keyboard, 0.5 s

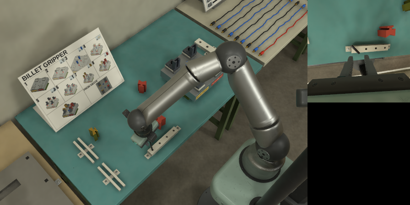R -17 1126 591, 15 97 18, 62 -23 75, 28. Base. Camera 1251, 0 82 57, 100 0 0

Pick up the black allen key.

> a3 f4 w7 k14 q20 l1
